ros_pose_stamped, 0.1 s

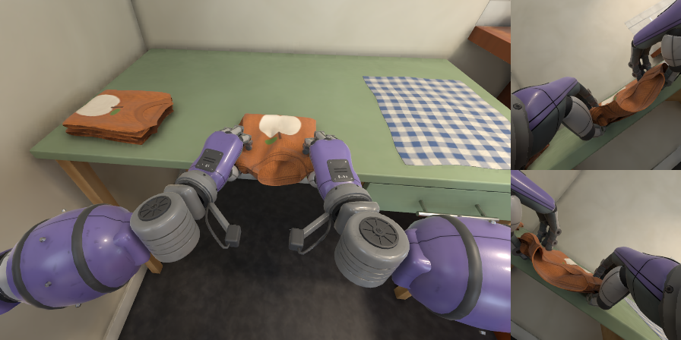R 556 -68 824, 73 12 -68, 67 11 74, 26, tips 16 28 124, 21 68 125, 4 70 125, -13 67 122. L 556 69 824, 71 -19 -67, -65 17 -74, 28, tips 16 -27 123, 21 -68 125, 4 -72 125, -12 -68 122. Base. Head 6 46. Camera 208 8 1146, 69 7 -72, 10 -100 0
right_pose: {position: {x: 0.5558, y: -0.0678, z: 0.8236}, orientation: {x: 0.595, y: 0.696, z: 0.305, w: 0.261}}
right_gripper: {position: 0.0261}
right_thumb: {thumb_x: 0.0157, thumb_y: 0.0279, thumb_z: 0.1237}
right_index: {index_x: 0.0206, index_y: 0.0675, index_z: 0.1248}
right_middle: {middle_x: 0.0039, middle_y: 0.0704, middle_z: 0.1248}
right_ring: {ring_x: -0.0127, ring_y: 0.0668, ring_z: 0.1219}
left_pose: {position: {x: 0.5558, y: 0.0691, z: 0.8237}, orientation: {x: -0.558, y: 0.725, z: -0.320, w: 0.246}}
left_gripper: {position: 0.0279}
left_thumb: {thumb_x: 0.0161, thumb_y: -0.0270, thumb_z: 0.1234}
left_index: {index_x: 0.0209, index_y: -0.0683, index_z: 0.1248}
left_middle: {middle_x: 0.0042, middle_y: -0.0715, middle_z: 0.1246}
left_ring: {ring_x: -0.0120, ring_y: -0.0677, ring_z: 0.1219}
base: {forward: 0.0000, left: 0.0000, turn_left: 0.000}
head: {pan: 0.100, tilt: 0.800}

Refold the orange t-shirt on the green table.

right_pose: {position: {x: 0.5556, y: -0.0678, z: 0.8243}, orientation: {x: 0.597, y: 0.699, z: 0.300, w: 0.255}}
right_gripper: {position: 0.0205}
right_thumb: {thumb_x: 0.0157, thumb_y: 0.0314, thumb_z: 0.1227}
right_index: {index_x: 0.0206, index_y: 0.0655, index_z: 0.1248}
right_middle: {middle_x: 0.0039, middle_y: 0.0684, middle_z: 0.1248}
right_ring: {ring_x: -0.0127, ring_y: 0.0656, ring_z: 0.1220}
left_pose: {position: {x: 0.5556, y: 0.0692, z: 0.8244}, orientation: {x: -0.560, y: 0.729, z: -0.313, w: 0.241}}
left_gripper: {position: 0.0224}
left_thumb: {thumb_x: 0.0151, thumb_y: -0.0310, thumb_z: 0.1234}
left_index: {index_x: 0.0209, index_y: -0.0666, index_z: 0.1248}
left_middle: {middle_x: 0.0042, middle_y: -0.0698, middle_z: 0.1246}
left_ring: {ring_x: -0.0130, ring_y: -0.0659, ring_z: 0.1219}
head: {pan: 0.097, tilt: 0.800}
